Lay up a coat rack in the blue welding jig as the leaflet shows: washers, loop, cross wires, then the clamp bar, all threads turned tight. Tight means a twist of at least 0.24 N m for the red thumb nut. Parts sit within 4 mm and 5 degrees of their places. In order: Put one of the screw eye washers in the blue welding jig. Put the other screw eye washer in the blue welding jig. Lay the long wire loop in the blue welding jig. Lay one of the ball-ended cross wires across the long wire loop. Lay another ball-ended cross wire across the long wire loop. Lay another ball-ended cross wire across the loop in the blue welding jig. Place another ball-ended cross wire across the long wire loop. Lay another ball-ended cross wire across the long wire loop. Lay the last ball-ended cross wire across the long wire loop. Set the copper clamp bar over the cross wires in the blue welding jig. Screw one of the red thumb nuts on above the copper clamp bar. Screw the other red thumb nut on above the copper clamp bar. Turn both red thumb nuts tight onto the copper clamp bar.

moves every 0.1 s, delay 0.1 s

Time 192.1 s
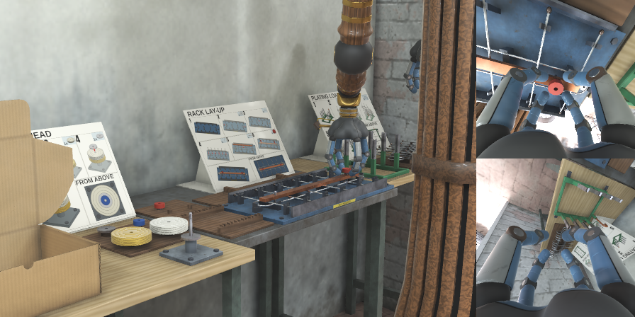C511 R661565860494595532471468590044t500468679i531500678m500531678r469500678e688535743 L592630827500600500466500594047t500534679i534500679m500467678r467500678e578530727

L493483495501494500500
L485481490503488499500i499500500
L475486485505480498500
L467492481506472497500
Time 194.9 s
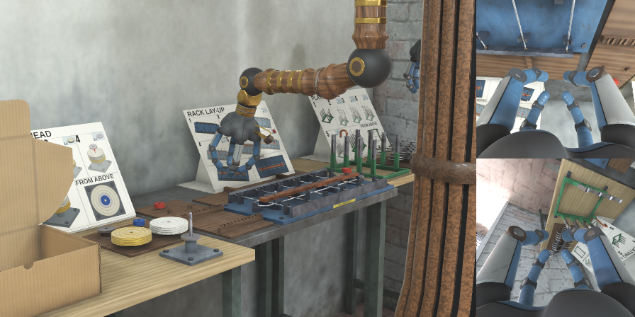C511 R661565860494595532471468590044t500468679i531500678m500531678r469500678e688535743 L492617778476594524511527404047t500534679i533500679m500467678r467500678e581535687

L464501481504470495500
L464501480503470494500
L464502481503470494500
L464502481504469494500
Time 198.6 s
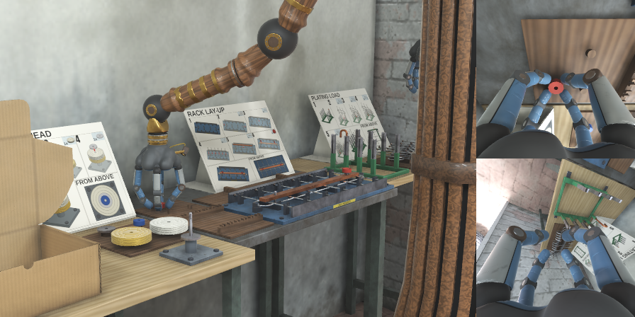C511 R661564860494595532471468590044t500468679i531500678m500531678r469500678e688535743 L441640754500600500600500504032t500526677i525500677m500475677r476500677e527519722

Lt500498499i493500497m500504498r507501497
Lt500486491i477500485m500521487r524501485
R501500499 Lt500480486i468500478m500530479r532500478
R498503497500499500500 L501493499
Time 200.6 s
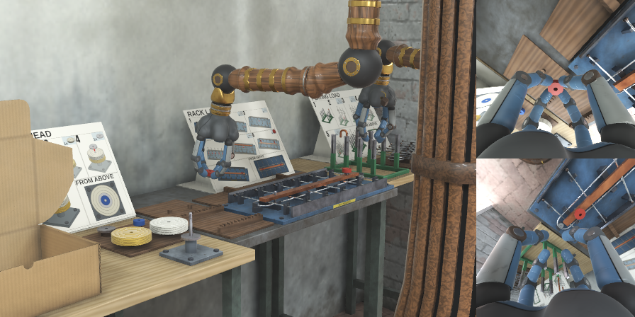C511 R611603833492599512429486568044t500468679i531500678m500531678r469500678e685535746 L481616756483598510573506569023t500522676i522500676m501479675r479499676e578535689

R464524489494489494500 L538501502503482495500
R470524491495491495500 L537502502502481496500
R478524494496493497500 L537503501501481495500
R488521497 L537503502500482494500
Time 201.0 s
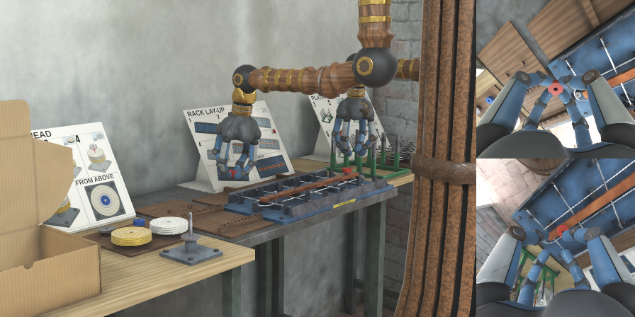C511 R595615828499600502418498557044t500468679i531500678m500531678r469500678e675535759 L497617756485598510550499586023t500522676i522500676m501479675r479500676e585534681

R495515499 L537503502499483494500
R499508499500499501500 L537503502498483494500
L536504501497482494500
R501500500500500501500 L533505502497483494500
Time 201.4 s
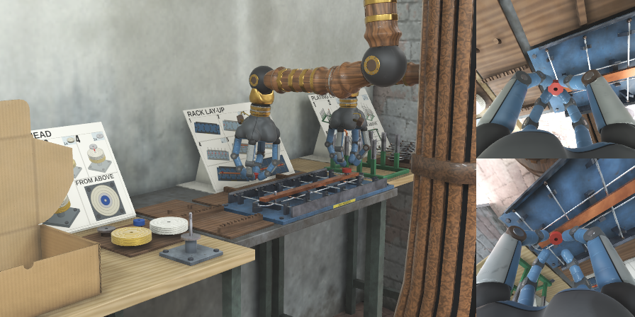C511 R592622828501600500416501554044t500468679i531500678m500531678r469500678e671534763 L513619757491600505525497597023t500522676i522500676m501479675r479500676e590534678

L530507502498485494500
L522509501499489495500
L512511500499494497500
L505508500
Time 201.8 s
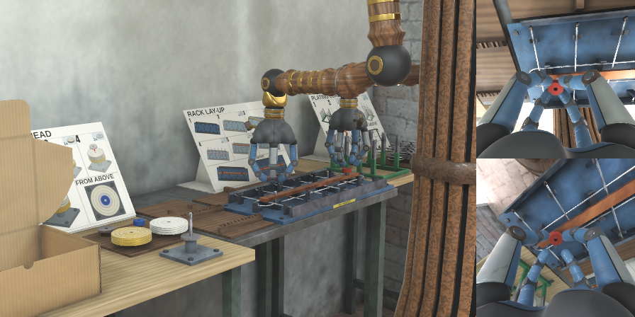C511 R592622828500600500416500554044t500468679i531500678m500531678r469500678e671534763 L526622758499600500502500600023t500522676i522500676m501479675r479500676e592533677

L502502500
hold
R501499499 L501499499
hold
hold
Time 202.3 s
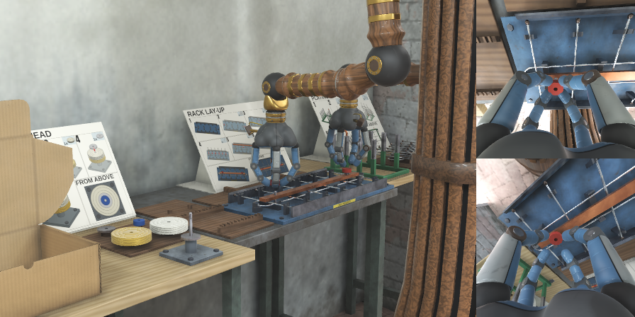C511 R592622828500600500416500554044t500468679i531500678m500531678r469500678e672534763 L527624758500600500501500600023t500522676i522500676m501479675r479500676e591534678

hold
R501499500 L500500500
hold
Lm497531479r533503477
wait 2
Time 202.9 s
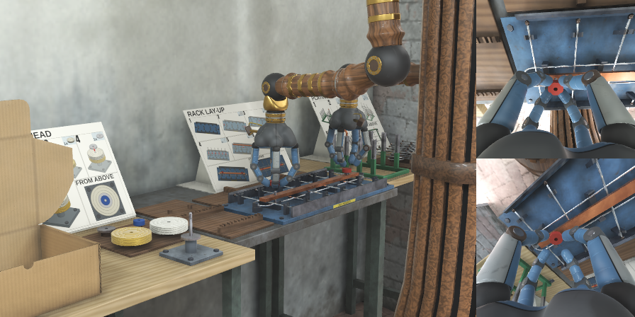C511 R592622828500600500416500554044t500468679i531500678m500531678r469500678e672534763 L527625758500600500501500600023t500522676i522500676m501479675r479500676e591534678

R501503499 L502503499
R501507499 L503507498
R501508499 L502508498
R500508499 L501508499
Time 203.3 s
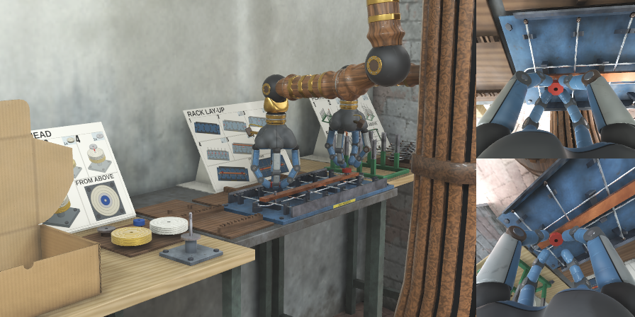C511 R592624828500600500416500554044t500468679i531500678m500531678r469500678e671534763 L528626757500600500501500600023t500522676i521500676m500479675r479500676e591534678

R500508499 L501507499
R501508500 L501505499501503500500
R502507499 L501502499501521500500
R501505499 L501500499500540500500m499530480
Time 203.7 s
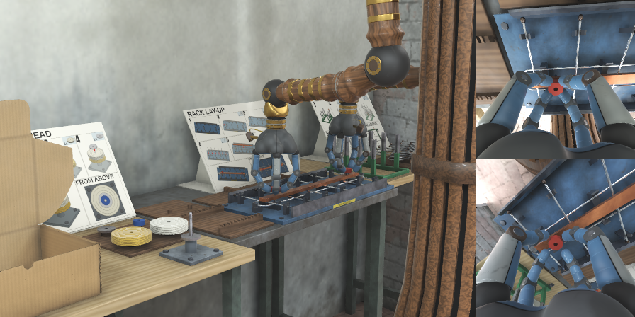C511 R592628828500600500416500554044t500468679i531500678m500531678r469500678e671534764 L527630757500600500502500600023t500522676i521500676m500479675r479500676e591534678

R501502499 L501501499500549500500
L502501499500550500500
L502500499500550500500
L502500499500550500500
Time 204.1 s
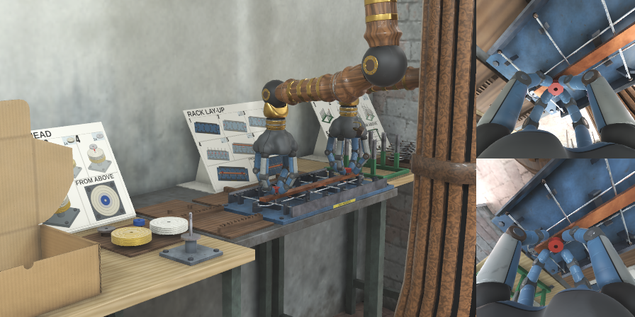C511 R592629828500600500416500554044t500468679i531500678m500531678r469500678e671534764 L527630757500600500564500576023t500522676i521500676m500479675r479500676e589534676

L502501499500550500500
L502500499500550500500
L502500499500550500500
L502501499500550500500t500480488i466500476r533501477
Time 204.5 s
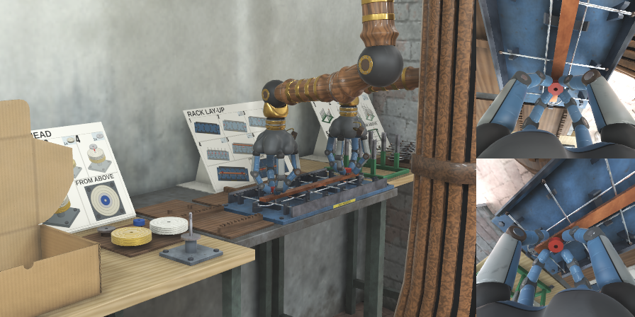C511 R592629828500600500416500554044t500468679i531500678m500531678r469500678e671534764 L527630757500600500599500511023t500522675i521499676m500479675r479500676e586534674

L502500499500550501500
L502500499500550501500e489500494
L502501499500550500500
L502500499500550500500
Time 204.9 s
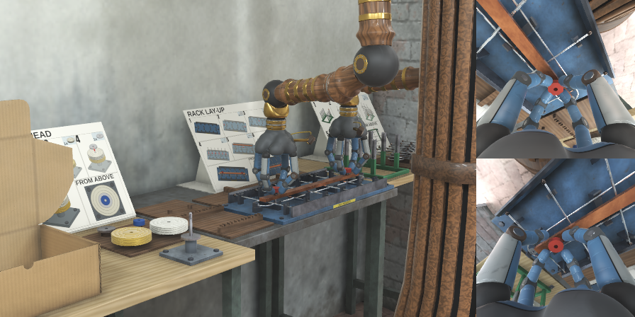C511 R592629828500600500416500554044t500468679i531500678m500531678r469500678e671534764 L527630757499600500579501439023t500522676i521500676m500479675r479500676e582533672

L502500499500550500500
R501500500 L502500499499550500500
L502500499500550500500
L502500498500550500500
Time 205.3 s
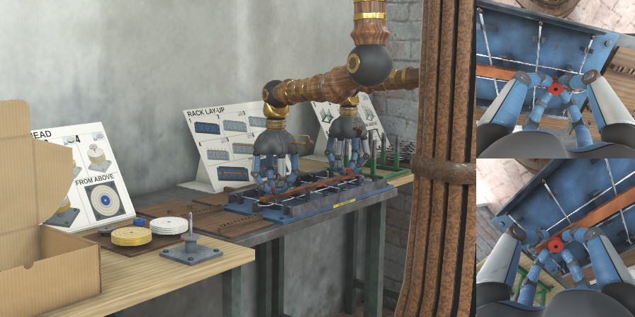C511 R592629828500600500416500554044t500468679i531500678m500531678r469500678e671534764 L527630757500600500515500401023t500522676i521500676m500479675r479500676e578533670

L501500498500550500500
L501500498500550500500i466501476m500531479r534501476
L501500498500550500500e485498494
L501500498500551500500
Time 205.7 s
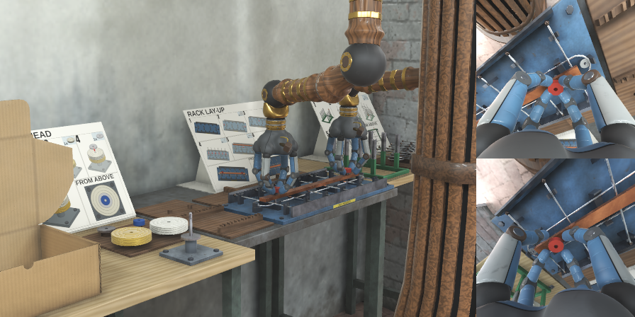C511 R592629828500600500416500554044t500468679i531500678m500531678r469500678e671534764 L527630757500600500442500419023t500522676i521500676m500479675r479500676e574533668

L501500498500552501500
L501500498500552501500
L501500498500552500500
L501500499500552500500
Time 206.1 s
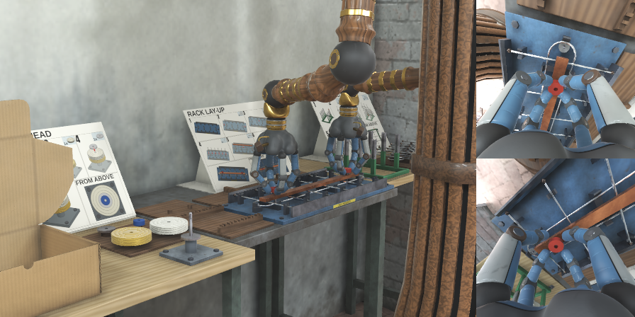C511 R592629828500600500416500554044t500468679i531500678m500531678r469500678e671534764 L528630757500600500401500484023t500522676i521500676m500479675r479500676e567531665

L501500499500549500500
L501500499500531500500
hold
hold
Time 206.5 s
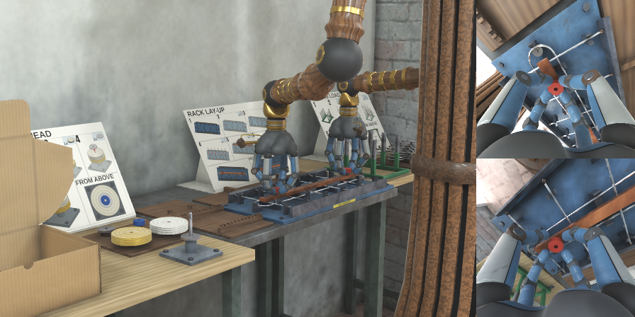C511 R592629828500600500416500554044t500468679i531500678m500531678r469500678e671534764 L528630757500600500412500548023t500522676i521501676m500479675r479500676e559530662

hold
R501499499500499500500 L501499499500499500500t500490494i481500489m500516491r518500489
R501499499500498500500 L501498499500498500500t500499500i499500500m500501500r501500500
R501499500500497500500 L501498499500496500500t500501500i501500500m500499500r499500500
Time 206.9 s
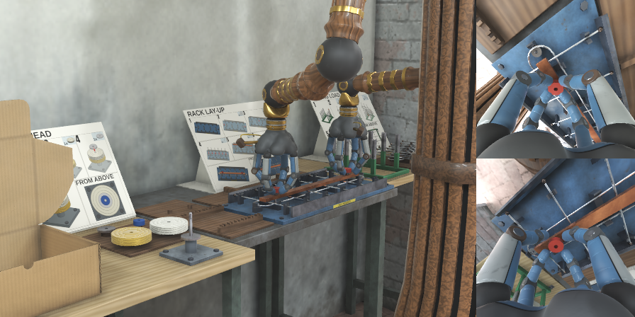C511 R592629828500600500416500553044t500468679i531500678m500531678r469500678e671534764 L528630757500600500412500548023t500522676i522501676m500479675r479500676e559530662

R501500500500494500500 L500497499500494500500t500501500i501500500m500499500r499500500
R501500499500487500500 L501498499500487500500t500502499i501500499m500499499r499500499
R501499499500478500500 L501498500500477500500t500502499i502500499m500498499r499501499
R502499500500466500500 L501498500500464500500
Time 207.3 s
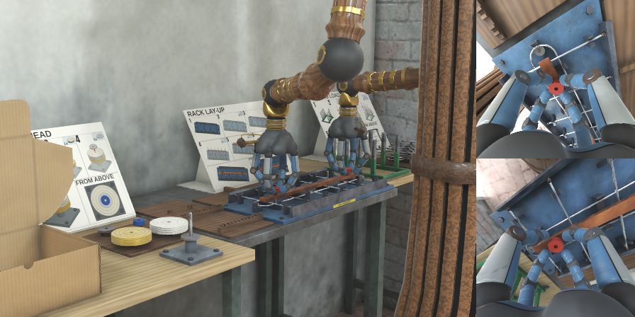C511 R592629828500600500410500544044t500468679i531500678m500531678r469500678e670534764 L528629757500600500407500538028t500525676i523501676m501477676r475499677e561530662

R502499500500457500500 L501499500500454500500
R501500500500454500500 L501499500500449500500
R501500500500453500500 L501499500500448500500t500499500
R501499500500453500500 L501500499499449500500t500501501i502499501m500499501r498500500e512503508
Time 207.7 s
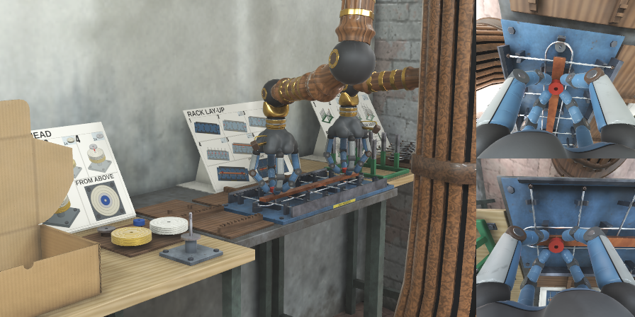C511 R592629828500600500401500485044t500468679i531500678m500531678r469500678e670534764 L528629757500600501403500474032t500526676i525501676m501475675r474500676e568531665

R501499499500453501500 L501500499499449500500t500503502i504499502m500496502r496500501
R501499499500453501500 L501499500500449500500i504499502r496500502
R501500499501453500500 L501499500500449500500t500503502i504500502m499496502r497500502
R501499500501453500500 L501499500500449500500t500503501i503500501m499497501r497500501
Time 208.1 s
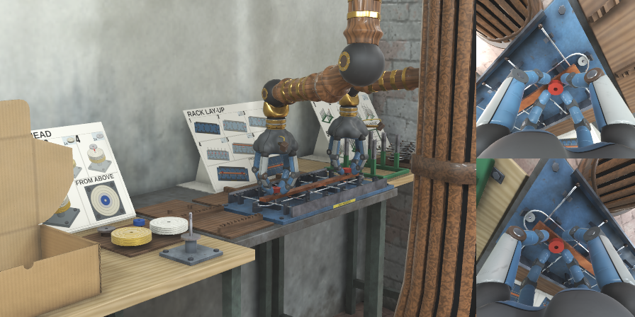C511 R592629828500600500436499423044t500468679i531500678m500531678r469500678e671534764 L527629757500600500450500413036t500528677i528500677m501472677r471500677e574532667

R501499499500453500500 L501499500500448500500i503500501m500497501r498500501
R501499499500454500500 L501499500500449500500
R501500499500455500500 L501499500500450500500t500501501m500498501
R501500500500462500500 L501499499500451500500r499500500
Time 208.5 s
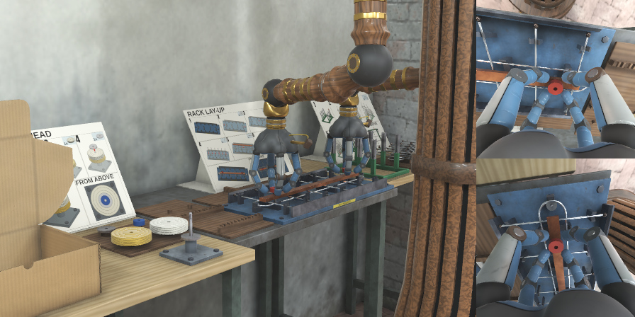C511 R592629828500600500502500400044t500468679i531500678m500531678r469500678e671534764 L528629757500600500526500403042t500531678i531500678m500469678r469500679e579533670

R501499500500480500500 L501500499500451500500
L501500499500451500500
L501499499500451500500
L501499499500451500500
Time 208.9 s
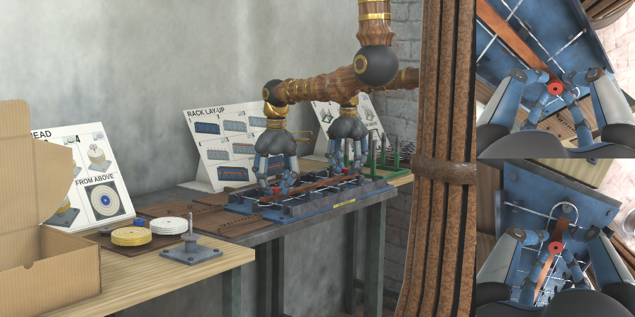C511 R592629828500600500536500407044t500468679i531500678m500531678r469500678e671534765 L528629757500600500585500447044t500532679i532500678m500468679r468500679e583533672

L501499500500452500500
L501499500500452500500
L501500499500451500500
L501500499500451500500e503500504
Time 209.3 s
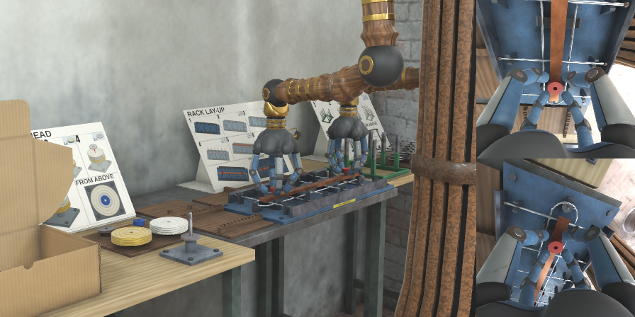C511 R592629828500600500536500407044t500468679i531500678m500531678r469500678e671534765 L528629757500600500598500519044t500532679i532500678m500468679r468500679e587534675

L501499500500451500500
L501499500500451500500
L501499499500451500500
L501499499500451501500
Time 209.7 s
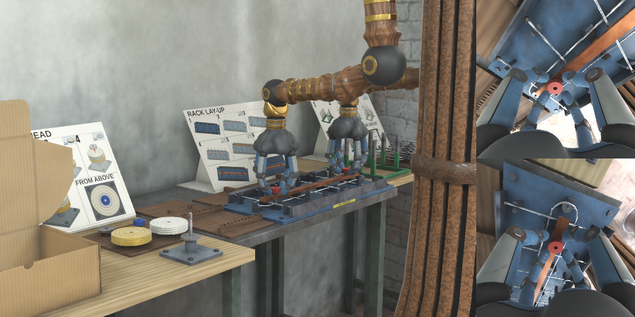C511 R592629828500600500536500407044t500468679i531500678m500531678r469500678e671534765 L528629757500600500559500581044t500532679i532500678m500468679r468500679e589534677

L501499499500456501500
L501499500500474500500
hold
hold
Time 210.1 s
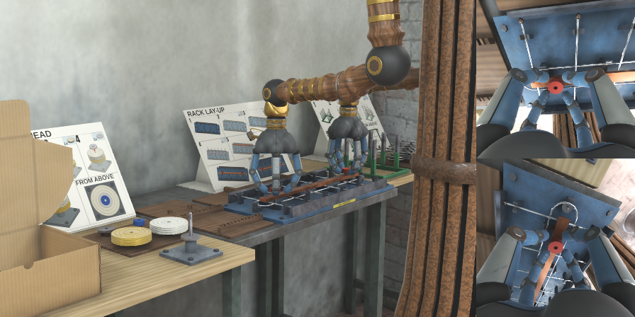C511 R592629828500600500536500407044t500468679i531500678m500531678r469500678e671534765 L528629757500600500502500600044t500532679i532500678m500468679r468500679e591534678

Rt500501499 L500500499t500499500m500501500
R501500499500502500500t500507499i495500500m500495500r505500500 L500500499500502500500t500493500i495500501m500506500r506500500
R501500499501504500500t500511500i490500500m500490500r510500500 L501499499500505500500t500489500i489500501m500511500r511500500
R501499499501510500500t500504498i493500497m500493497r507500497 L501499500501510500500t500496498i496500498m500505498r505500498
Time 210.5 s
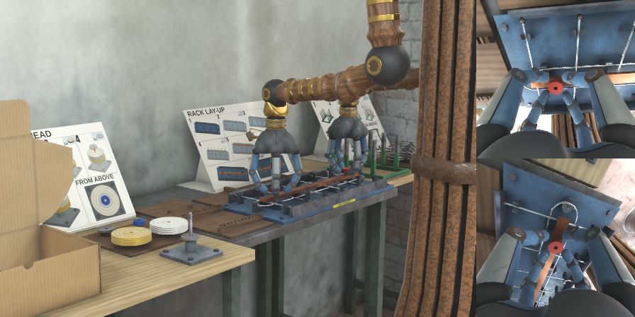C511 R592629828500600500534500406041t500470678i531500679m500531679r469500679e671534765 L527629757500600500503500600041t500530679i531500679m500469679r468500679e591534679

R501499499500518501500t500500501i499500500m500499500r501500500 L501499500501518500500t500490495i485500493m500515493r515500493
R501499500500530501500t500503500i497500500m500501500r499500500 L501500499500531501500t500484491i479500487m500522487r521500488
R500499500500542500500t500505499i494500498m500493498r507500498 L501499499500543501500t500481490i475500485m500526485r525500485
R500500499500547500500t500513494i482500491m500481491r519500491 L501499499500549500500i476501486m501524486r523499486
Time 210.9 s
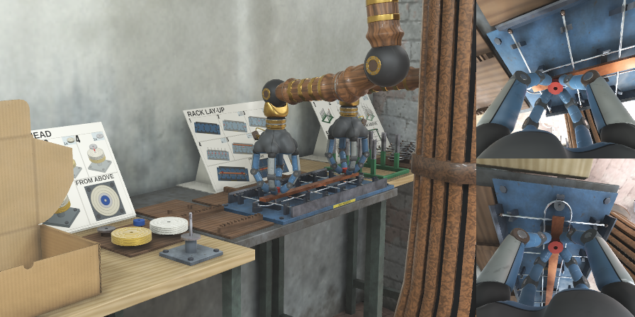C511 R592629828500600500507500400031t500475679i525500678m500526678r474500678e671534764 L527629757500600500532500595025t500522677i523499677m499478677r478501676e590534677

R501500499500547500500t500518489i473500484m500471484r528500484 L501499499500550500500r523499487
R501499500500547500500i474501484m499473484 L501498499500549500500i477502487
R501499500500548500500 L501498499500549500500m502524487
R501498500500548500500r524500486 L501499499500550500500i477503487m502524486r523498486
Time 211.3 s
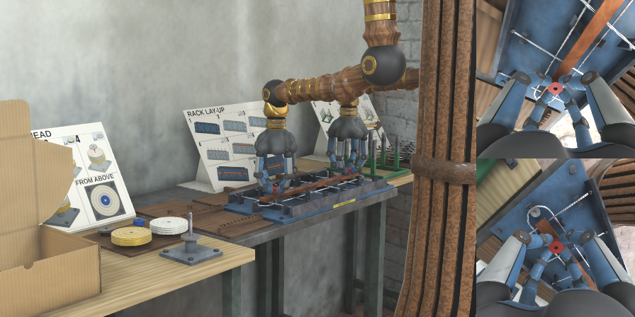C511 R592630828500600500440500420024t500479677i522499677m501523677r478500677e671534764 L527629757500600501588500548024t500522677i522499677m499478677r479501676e588534675

R501498500500548501500 L501499499500550501500
R500498500500547501500 L501499500500549501500
R500498500500547500500 L501499499500549500500e489500495
R500498500500548500500 L501499499500550500500
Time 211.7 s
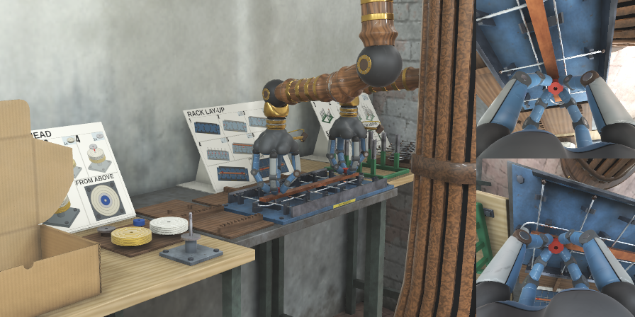C511 R592630827500600500402500481024t500479677i522499677m500522677r478499677e671534764 L527629757500600501597501474024t500522677i522499677m499478677r479500676e585533673

R500498500500548500500 L501499499500550500500
R500498501500548500500 L501499499500549500500
R500498501500547501500 L501499499499549501500
R501498501500547501500 L502499499499550501500t500484491i478504487m503524486
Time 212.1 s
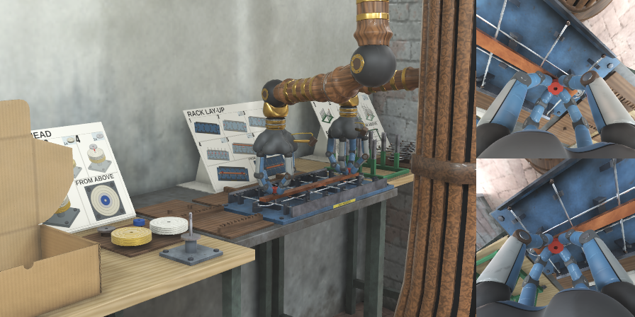C511 R592630827501600500414501551024t500479677i522499677m500522677r478499677e670534764 L527629757500600501553500415024t500522677i522499677m499478677r479500676e581533671

R501498501500548500500 L502499499500550500500
R501498501500548500500 L501499499500549500500r524498485
R501498501501548500500 L501499499500549500500
R501498501501548500500 L502499499500550500500
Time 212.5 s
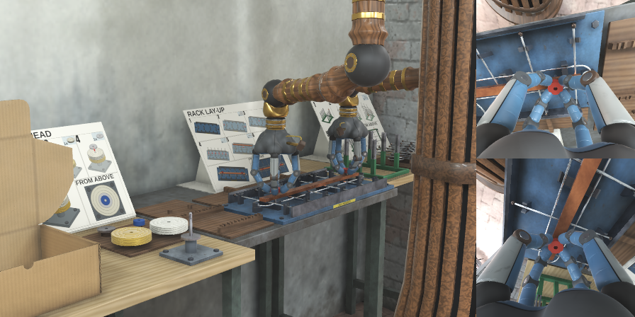C511 R592630827500600500470501595024t500479677i522499677m500522677r478499677e670534764 L527629757500600500480500402024t500522677i522500677m500478677r479500676e577533669

R501498501500547501500 L502499499500550500500e485498494
R501498501500547501500 L501499499500549501500
R501498501501548500500m501475485r525502485 L501499498500549501500
R501498501501548500500 L501499498500549500500
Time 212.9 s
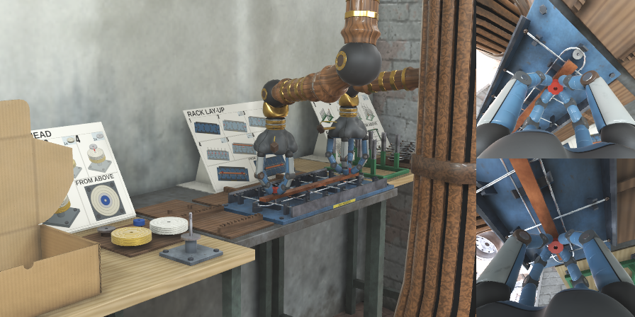C511 R592630827500600500540500591024t500479677i521499677m500522677r478499677e670534764 L527629757500600500418500443024t500522677i522500677m500478677r479500676e571532666

R501498501500548501500 L501499499500550500500
R502498501500548501500 L501499498500550500500
R502498501500547500500 L501498498500549500500
R502498501500547500500 L501499499500549501500
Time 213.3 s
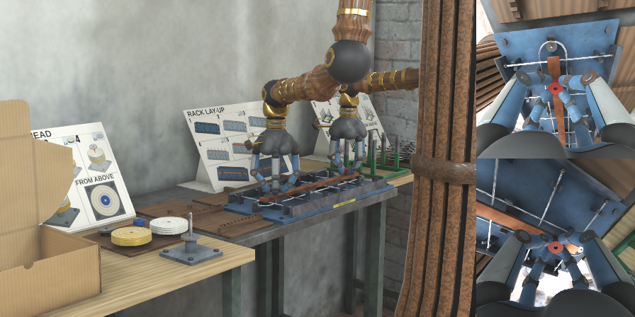C511 R591630827500600500591500541024t500479677i522499677m500522677r478499677e670534763 L527629757500600500401500515024t500522677i522500677m500478677r479500676e564531664

R502498501501548500500 L501499499500550501500i479504488r525499484e472493493
R502498500501539500500 L501498499500540500500
R502498500500520500500 L500498499500520500500
hold
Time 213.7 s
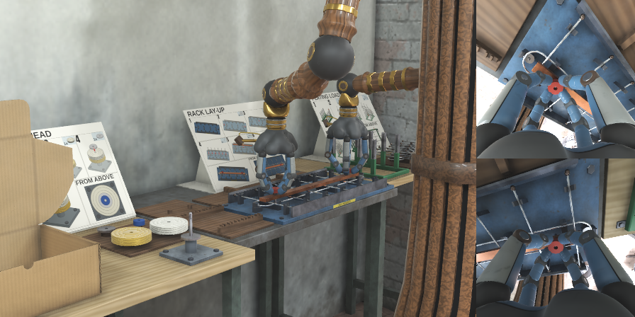C511 R591630827500600500597500475024t500479677i522499677m500522677r478499677e670534763 L528629757500600500434500575024t500522677i522500677m500478677r479500676e554528661

Rt501515492i477500487m501477487r522501487
Rt501515491i477500486m501476486r523501486
Rt500509495i486500493m501486493r514501493 Lt500491495i488502494m502514493r514499492
R501498500500498500500t500501499i499500499m500499499r501500499 L500498499501498500500t500499500i499500500m500501500r502500500
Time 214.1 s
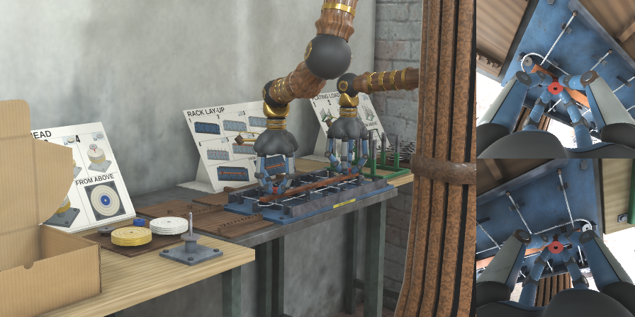C511 R591630827500600500596500471024t500479678i522499677m500522677r478499677e670534763 L528629757500600500438500578024t500522677i522500677m500478677r479500676e553528661

R501498500500497500500t500499500i501500500m500501500r499500500 L500498499501497500500t500501500i501500500m500499500r499500500
R502498500501496500500t500499500i501500500m500501500r499500500 L501499499500496500500t500501500i501500500m500499500r499500500
R502499500501491500500t500498500i502500500m500501500r499500500 L501500499500491500500t500502499i502500499m500499499r499500499
R501499500500483500500t500498499m500502499r498501499 L501499499500482500500t500502499i502500499m500498499r498500499
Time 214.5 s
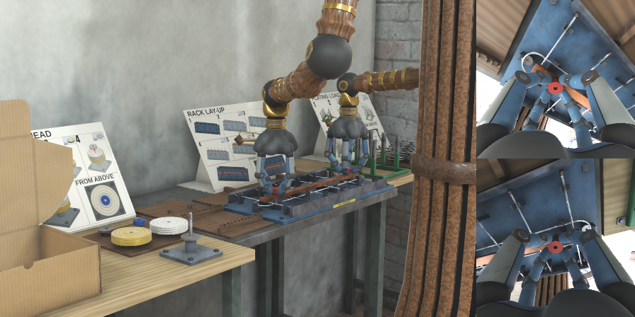C511 R592629828500600501597500476028t500476678i523499678m500524678r475499678e670534763 L528629757500600500434500575028t500524678i525500678m500476678r476500677e553528661

R501499500500473500500t500497499i503500499m500503499r497501499 L501499499500472500500t500503499i503500499m500497499r498500499
R501500499500462500500 L501499500500463500500i501500500r498501499
R502500499500456500500i502500500 L501499500500457500500t500501500m500499500
R501499499500454500500t500498501i503500501m500502501r499500501 L502499500499455500500r500501500
